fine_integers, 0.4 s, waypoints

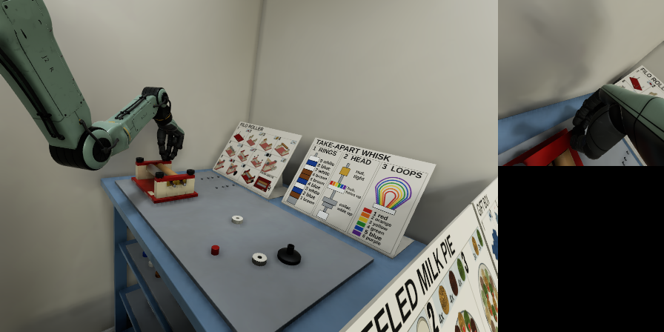R 585 409 115, 0 1 -100, 86 51 1, 18, tips 19 32 148, 31 67 150, 9 71 152, -13 52 68. Base. Camera 123 -541 370, 68 69 -25, 73 -68 13
58458,40857,11528,-15605,-27214,-160,1849,1906,3153,14798,3058,6687,14958,900,7137,15208,-1335,5185,6758,0,0,0

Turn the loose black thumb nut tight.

58259,40407,11359,-16782,-26512,-4,349,2139,4151,14607,2960,6209,14785,782,5630,14597,-1332,5189,6750,-21,0,0
